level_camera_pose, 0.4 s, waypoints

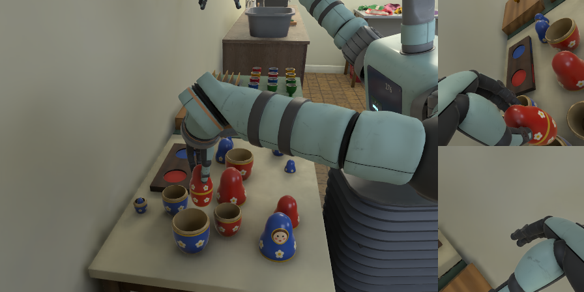R 3 103 979, 0 100 0, -100 0 1, 81, tips 13 -10 103, 18 89 104, 3 90 105. L -41 350 522, -1 100 0, 38 0 -93, 26, tips 13 -20 104, 20 -58 105, 5 -58 105. Base. Camera 508, -1 49 87, 100 1 0
R501526495500600500400500501081t500500500i500500500m500500500 L490588380499600500538500407026t500500500i500500500m500500500 B500500500

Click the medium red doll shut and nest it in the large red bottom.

L502592382501600500527500404011t501485496i499508498m500508497
